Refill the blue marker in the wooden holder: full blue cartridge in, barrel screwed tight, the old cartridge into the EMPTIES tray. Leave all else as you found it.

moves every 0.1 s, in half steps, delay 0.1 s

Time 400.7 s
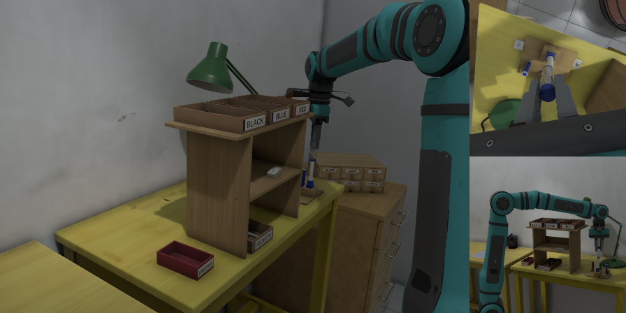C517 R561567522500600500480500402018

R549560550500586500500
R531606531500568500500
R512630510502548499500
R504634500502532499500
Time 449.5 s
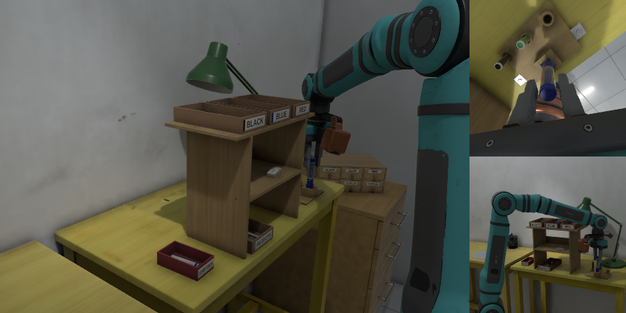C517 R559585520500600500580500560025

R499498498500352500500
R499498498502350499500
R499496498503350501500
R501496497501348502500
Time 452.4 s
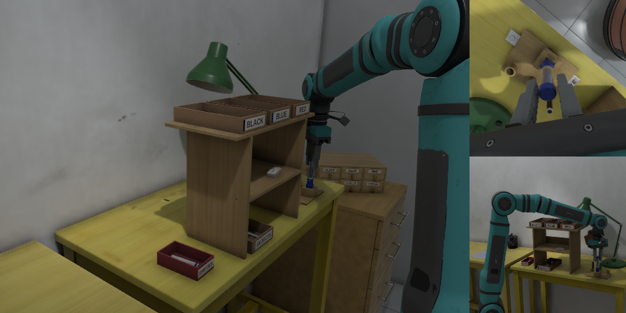C517 R559585520500600500515500401018

R500498500500646500500
R499498498500650500500
R499498498502650499494
R499498498502650499500
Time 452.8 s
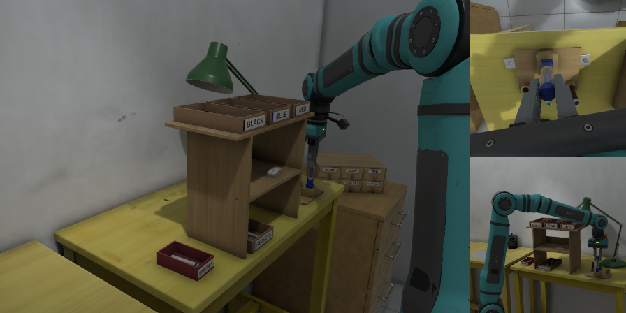C517 R558585520500600499440499420018

R499498498500650500500
R499498498500652500500
R499498498500652500500
R499498498499652498500
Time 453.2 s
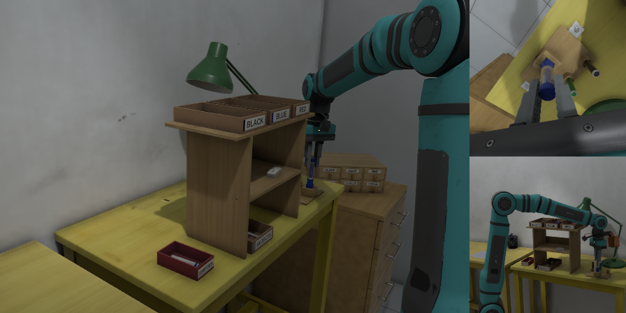C517 R559585520500600500400500491018

R499498498500652500500
R499498498498652501500
R499498498498650501500
R499498498498650501500
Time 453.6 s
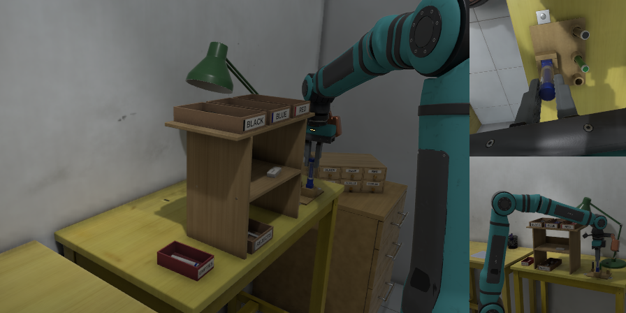C517 R559585520500600500427500568018

R499498498498650501500
R499498498498652501500
R499498498498652501500
R499498498500652500500
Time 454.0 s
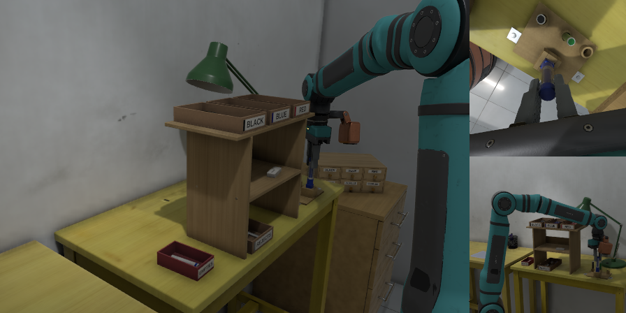C517 R559585520500600500501500600018

R499498498500652500500
R499498498500652500500
R499498498501644502500
R499498498501604502500
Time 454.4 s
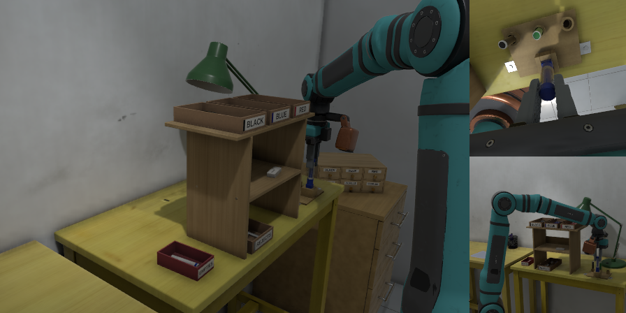C517 R559585520501600500568499573018

R499498498501560502500
hold
hold
hold
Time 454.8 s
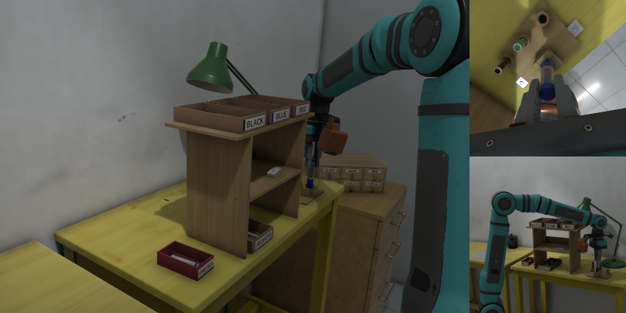C517 R559585520501600500593499536018

hold
hold
R499498498501456502510
R499498498501414502508
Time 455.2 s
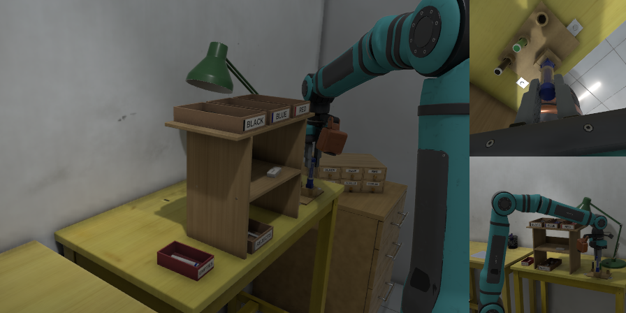C517 R559585520501600500593500536022

R499498498501380502500
R499498498500366500500
R499498498500362500500
R499498498500360500500
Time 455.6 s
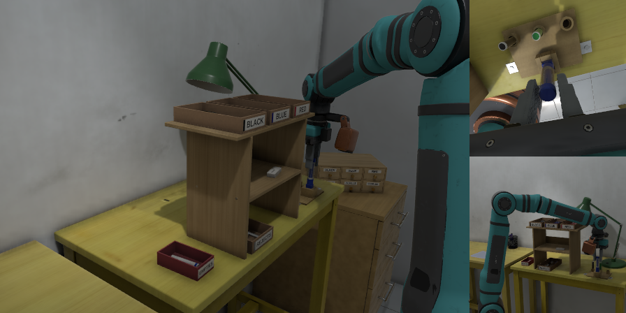C517 R558585520500600500546500589026

R499498498500360500500
R500498500503360501500
R500498500503362501500
R501496497503362501500
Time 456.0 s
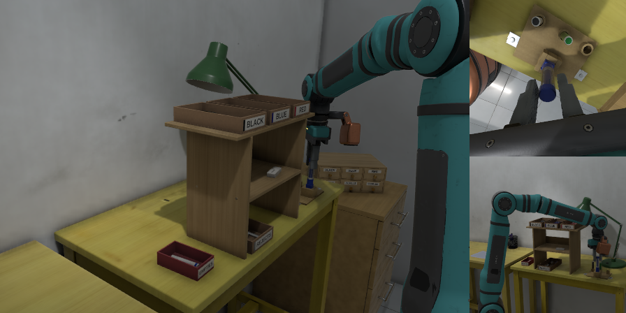C517 R558585520500600500471500596026

R501496497500362500500
R501496497500360500500
R499498498500360500500
R499498498501360502500
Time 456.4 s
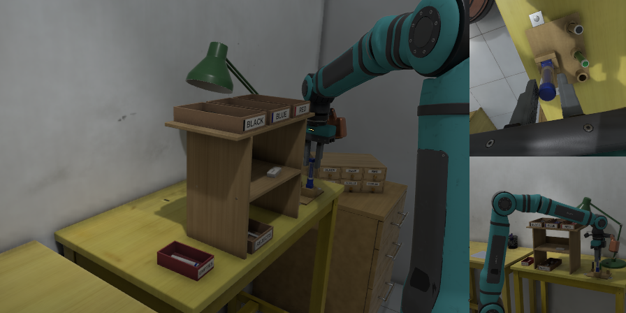C517 R558585520500600499418500557026

R499498498501360502500
R501498497503360501500
R502498499503360501500
R501498497501368502500
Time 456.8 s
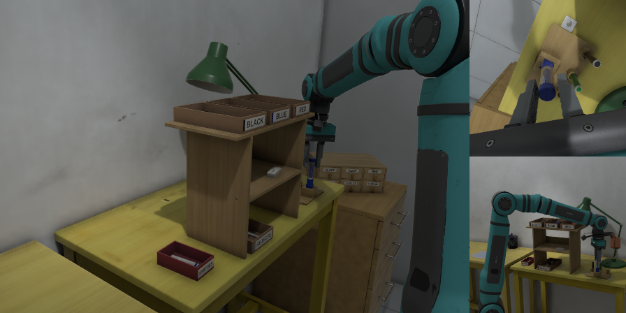C517 R558585520500600500402500483026

R499498498500404500500
R499498498500446500500
hold
hold
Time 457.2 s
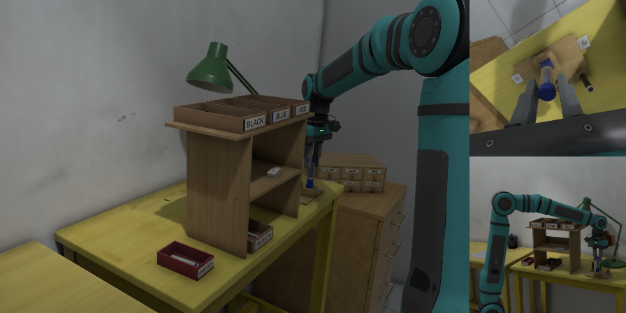C517 R558585520500600500423500436026

hold
hold
R502496499500542500487
R502496499500586500500
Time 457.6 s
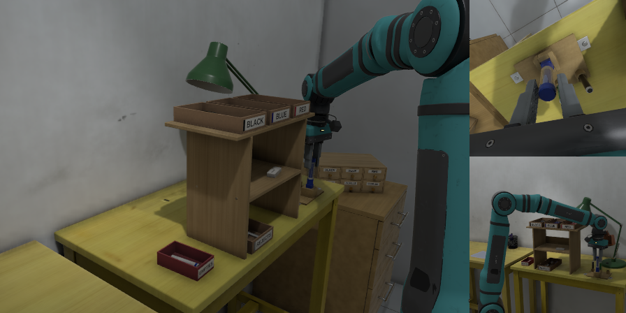C517 R558585520500600500423500436026

R501498497500620500500
R499498498500634500500
R499498498500636500493
R499498498499638498504
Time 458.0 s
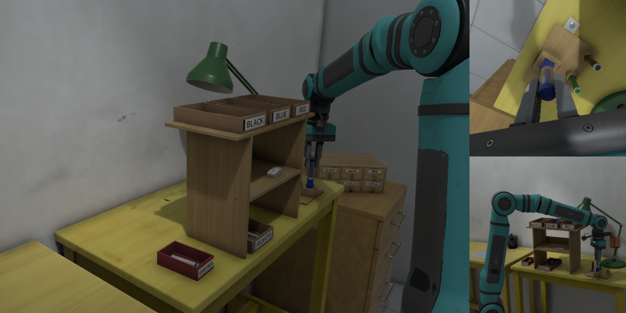C517 R559585520500600500400500503018

R499498498499638498500
R499498498499634498500
R499498498500612500500
R499498498500586500500
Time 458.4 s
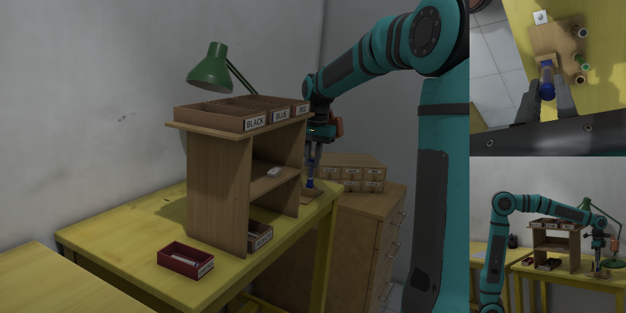C517 R559585520500600500428500569018

R499498498500566500500
R499498498498554501500
R499498498498552501500
R499498498498550501500
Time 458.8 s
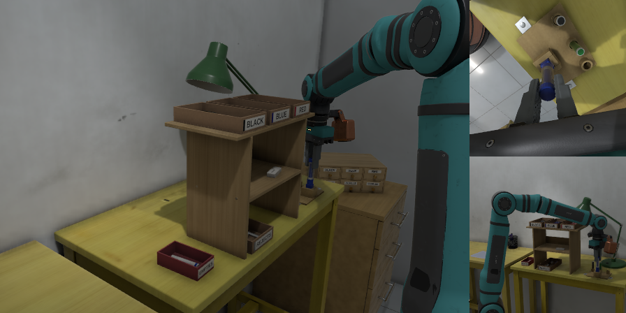C517 R559585520500600500455500589018

R499498498500550500500
R499498498501550502500
R499498498501550502500
R499498498501550502500
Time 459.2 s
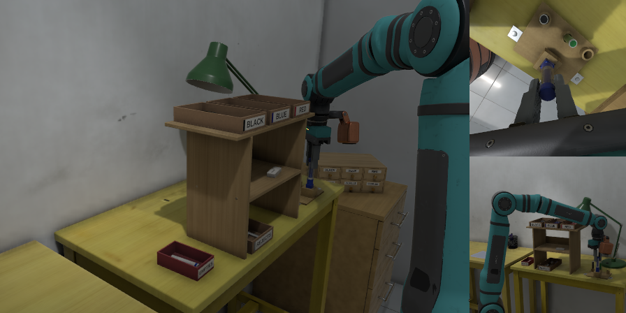C517 R559585520500600500482500598018

R499498498500550500500
R499498498498550501500
R499498498498550501500
R499496498499550503500
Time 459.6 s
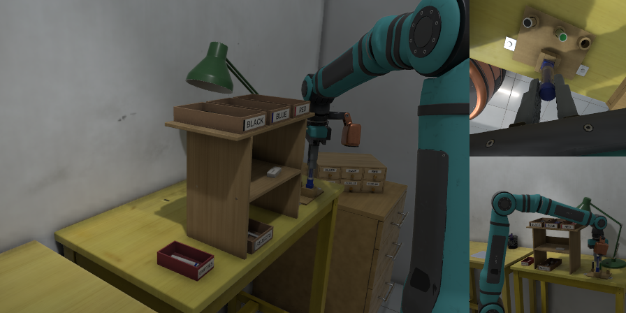C517 R559585520501600500510500600018

R499496498501550502500
R499496496501548502500
R499496496500540500500
R499498498500498500500
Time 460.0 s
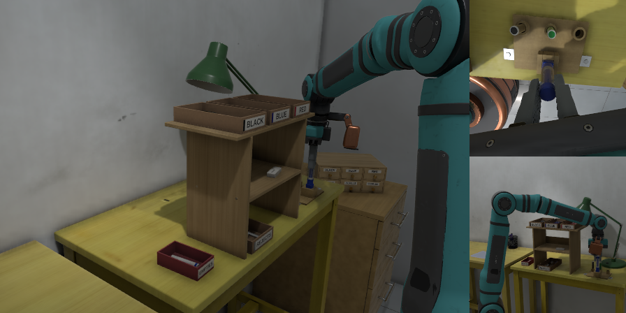C517 R559585520500600500532500595019

hold
hold
hold
hold
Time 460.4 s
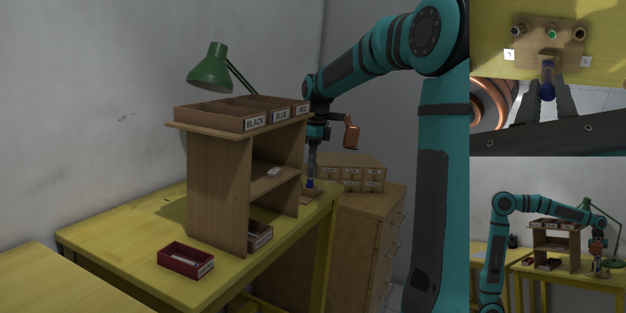C517 R559585520500600500529500596018

R501498497500500500531
hold
hold
hold
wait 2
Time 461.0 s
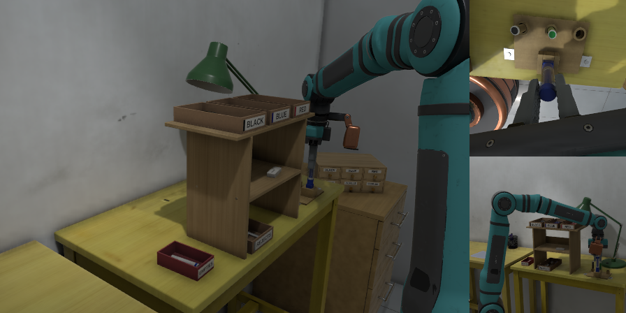C517 R559585520500600500529500596042

R500496500
R500472500
R499440498
R508412493509500501500
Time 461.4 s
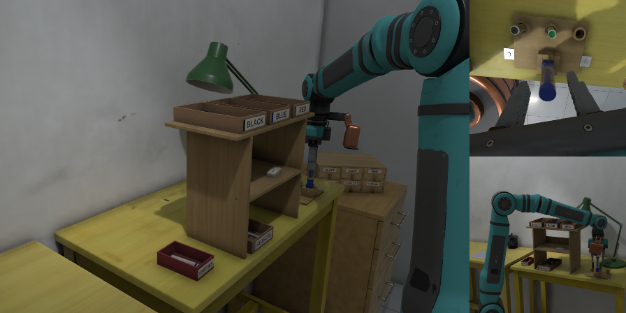C517 R559585520500600500529500596049

R520396486518500502500
R533402479530500501500
R543418473539500502500
R547436472544500503500
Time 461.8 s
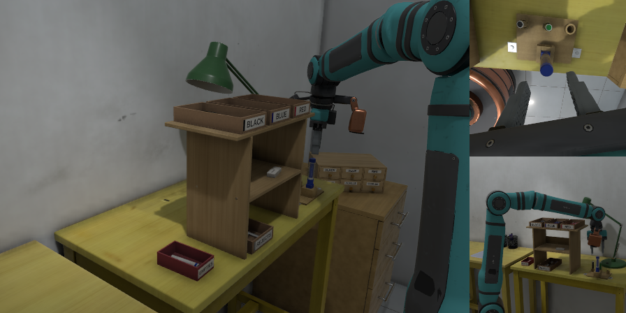C517 R561570519500600508529493596049

R549444471546500502500
R538458477535500502500
R524474485522500500500
hold
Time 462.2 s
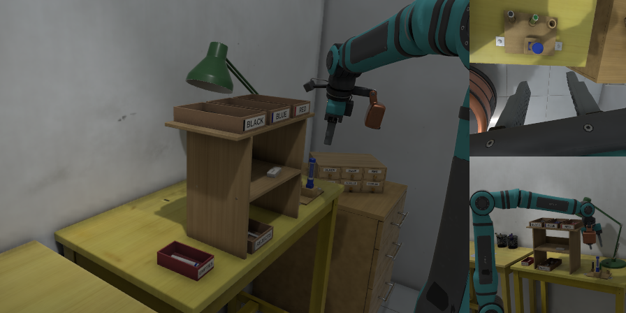C517 R569560514498595532529470591049

hold
hold
hold
hold
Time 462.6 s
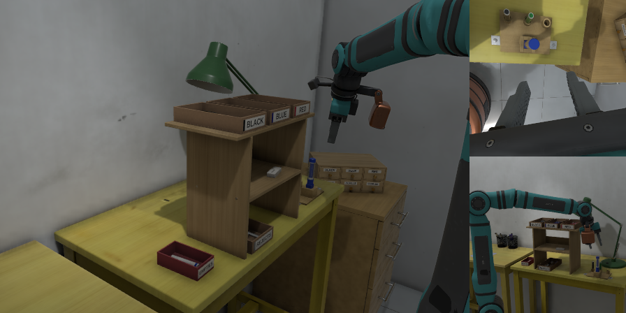C517 R570560514498594534529468590049

hold
hold
hold
hold
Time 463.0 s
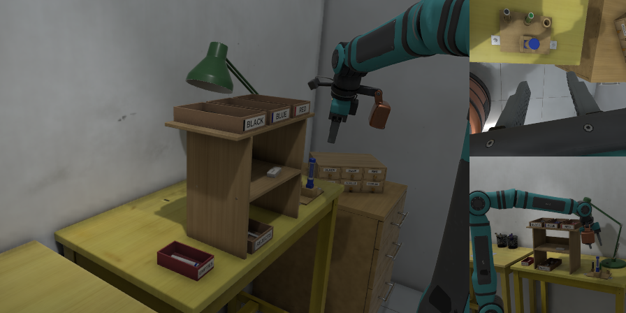C517 R570560514498594534529468590049

hold
hold
hold
hold
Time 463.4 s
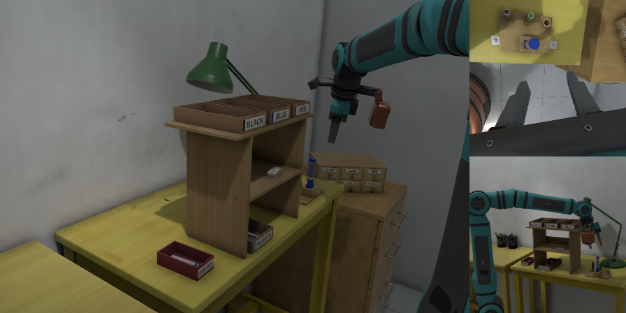C517 R570560514498594534529468590049

done
